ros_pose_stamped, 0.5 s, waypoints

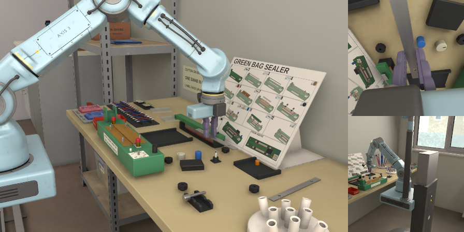R 622 -169 88, 1 0 -100, -100 -3 -1, 14. Base. Camera 79 -977 417, 44 85 -28, 89 -46 0
pose: {position: {x: 0.6219, y: -0.1694, z: 0.0878}, orientation: {x: -0.719, y: 0.695, z: -0.003, w: 0.003}}
gripper: {position: 0.0145}
base: {forward: 0.0000, left: 0.0000, turn_left: 0.000}

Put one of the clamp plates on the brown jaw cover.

pose: {position: {x: 0.5036, y: -0.0244, z: 0.1077}, orientation: {x: -0.709, y: 0.705, z: 0.001, w: -0.005}}
gripper: {position: 0.0000}
